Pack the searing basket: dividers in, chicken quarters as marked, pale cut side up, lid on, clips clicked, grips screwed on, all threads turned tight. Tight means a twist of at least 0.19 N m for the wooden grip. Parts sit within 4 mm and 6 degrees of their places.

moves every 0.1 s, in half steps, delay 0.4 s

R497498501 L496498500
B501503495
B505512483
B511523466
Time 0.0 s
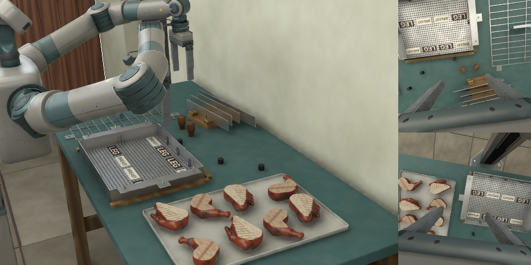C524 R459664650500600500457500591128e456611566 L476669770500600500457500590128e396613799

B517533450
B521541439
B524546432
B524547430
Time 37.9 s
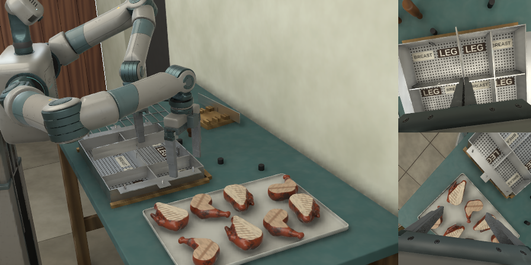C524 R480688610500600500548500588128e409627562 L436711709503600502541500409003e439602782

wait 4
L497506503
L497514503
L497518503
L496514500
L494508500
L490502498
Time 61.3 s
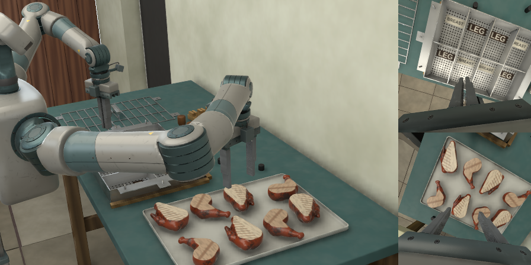C524 R517689585500600500578500563084e485626506 L405695712501600500577499437007e343604762

R496586499 L352486584
R497576497 L347490574
R499556497 L349496562
R499538497 L361498553
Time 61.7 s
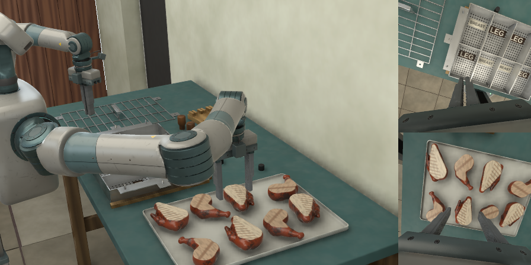C524 R514701586500600499590500543084e485629506 L385689732501600499577499437007e310618765

L382500544
R500508500 L402498534e438570454
L429498525e456534464
L453496517e470506476
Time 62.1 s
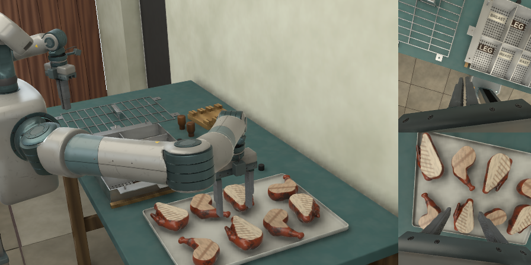C524 R514714586500600500590500543084e486634506 L360688744502600500577499437007e282643759

R499498497 L475496510501500503500e485492488
Le495490496
L496498500
hold
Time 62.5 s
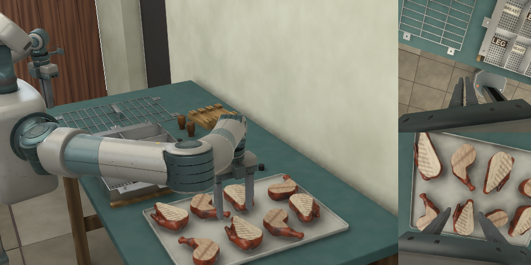C524 R514716586500600500590500543084e487635507 L345688750501600500577499437007e269658750

hold
hold
hold
R499498497 L500498496
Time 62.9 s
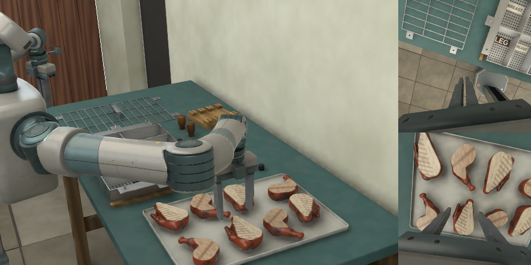C524 R514716586500600500590500543084e487635507 L343688751500600500577500437007e266658748

R500498496
L500498496
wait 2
L499498497
hold
R498502499
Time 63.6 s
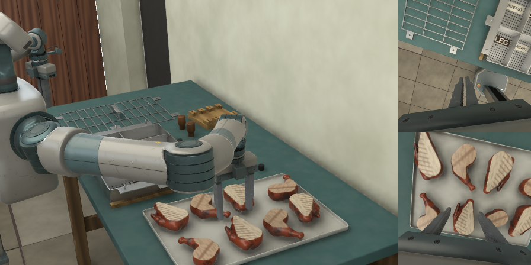C524 R514716586500600500590500543084e486635507 L343688751500600500577500437007e266658748

R499512497
R499526497
R499542497
R499554497
R499558497
R499552497e508514514
